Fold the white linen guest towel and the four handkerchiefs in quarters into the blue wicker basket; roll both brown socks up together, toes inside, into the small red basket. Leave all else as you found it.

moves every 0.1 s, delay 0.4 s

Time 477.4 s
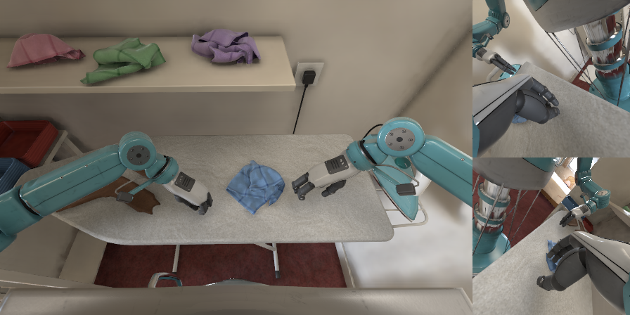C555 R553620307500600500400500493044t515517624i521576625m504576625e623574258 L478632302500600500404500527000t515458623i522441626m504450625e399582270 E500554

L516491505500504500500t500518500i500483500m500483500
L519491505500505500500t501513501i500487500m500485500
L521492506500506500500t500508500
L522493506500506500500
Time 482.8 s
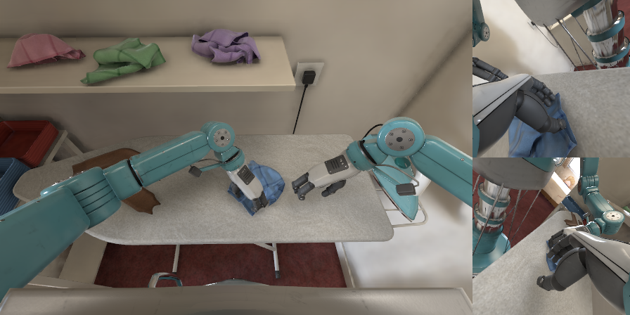C555 R553620307500600500400500493044t515517624i521576625m504576625e623574258 L512639311501600500421500561043t515484625i521424626m504429625e437585288 E500554

Lm500505500
L498505501t500495500m500505500
Lm500505500
Lt500496500m500505500
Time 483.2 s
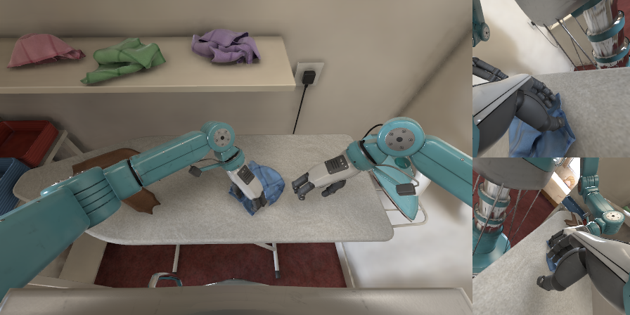C555 R553620307500600500400500493044t515517624i521576625m504576625e623574258 L511639311501600500421500561034t515479625i521425626m504435625e437585288 E500554

Lt500495500m500506500
Lt500495500m500501500
Lt500495500
Lt500495500
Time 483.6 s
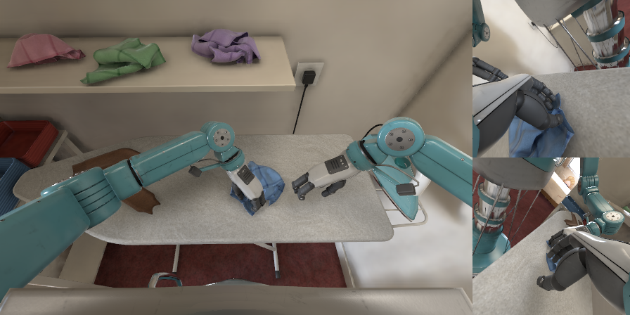C555 R553620307500600500400500493044t515517624i521576625m504576625e623574258 L512639311501600500421501561026t515473624i521426626m504439626e437585288 E500554

Lt500494500
Lt500494500
Lt500493499
L498504500t500492499
Lt500492499
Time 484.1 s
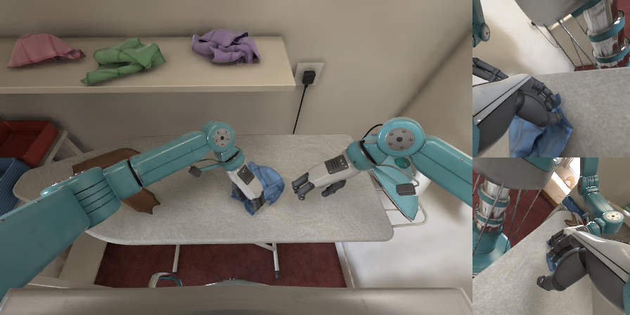C555 R553620307500600500400500493044t515517624i521576625m504576625e623574258 L512639311501600500421501561021t515469625i521426626m504440626e437585288 E500554

L499505500
Lt500494500
Lt500494500
hold
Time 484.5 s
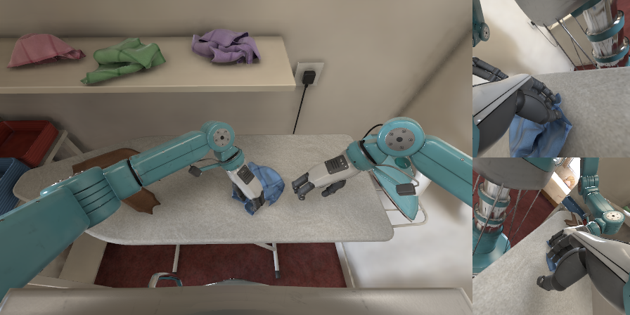C555 R553620307500600500400500493044t515517624i521576625m504576625e623574258 L511639311501600501421500561017t515465625i521426626m504439626e437585288 E500554

Lt500496499i500503499m500502499
Lt501485495i500512498m500508498
Lt503475489i499519496m500511496
Lt504468484i499521494m500513495
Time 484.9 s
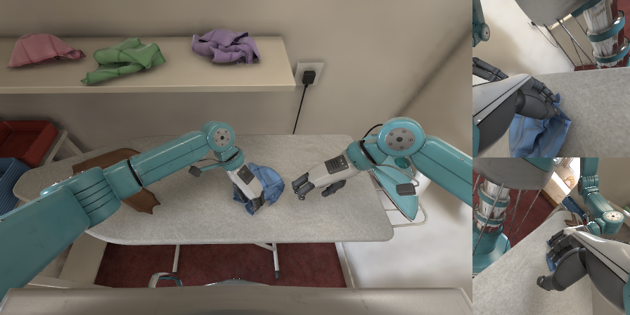C555 R553620307500600500400500493044t515517624i521576625m504576625e623574258 L511639311501600500421500561010t515458625i521427626m504440626e437585288 E500554

Lt503471485i499517495m500513495
L498504501m501513495
Lt503472485i499516494
Lt503471485i499517494
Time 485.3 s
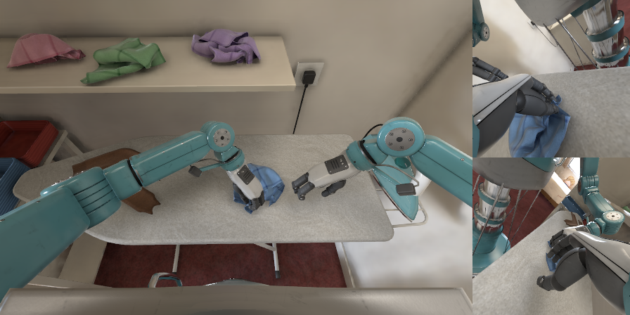C555 R553620307500600500400500493044t515517624i521576625m504576625e623574258 L511639311501600501421500561000t516452624i521435624m504441625e437585288 E500554

L498505500m501512495
hold
hold
hold
hold
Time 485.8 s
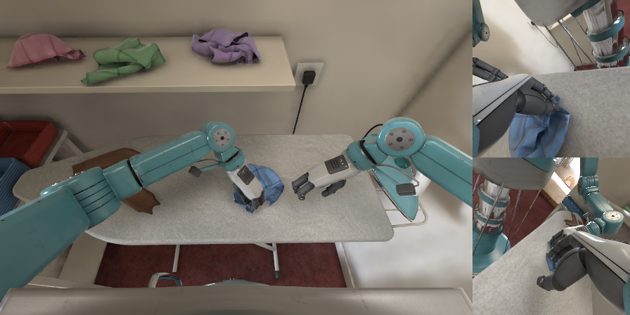C555 R553620307500600500400500493044t515517624i521576625m504576625e623574258 L512639311501600501421500561000t517450624i521436625m504443625e437585288 E500554

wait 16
L498497500500500500500
L496493499
L496485499500500501500m501512494
L497477498
L497470498499499500500
L496467499499498500500m500512494
L495465499500497501500
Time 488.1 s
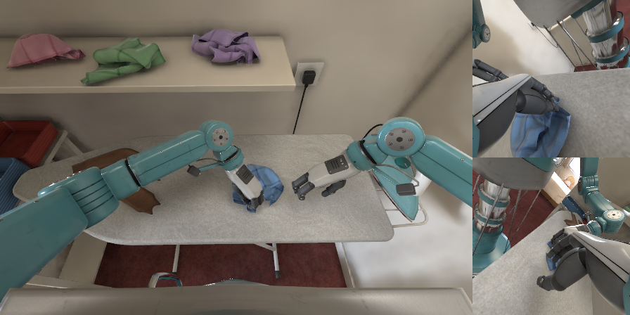C555 R553620307500600500400500493044t515517624i521576625m504576625e623574258 L511638311501600501421500561000t517450624i521436625m504444626e436585288 E500554

L495465499500497501500
L496465499499497500500
L496465499499497500500
L496465499499497500500
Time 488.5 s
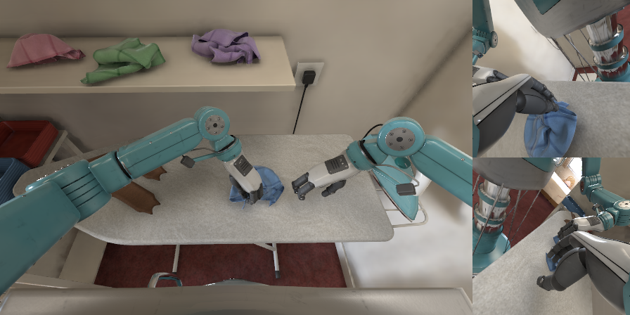C555 R553620307500600500400500493044t515517624i521576625m504576625e623574258 L509625310501600500420500560000t517450624i521436625m505444626e432581290 E500554

L495466499499497500500
L495466498500497500500
L496465498500497501500
L496465499499496501500
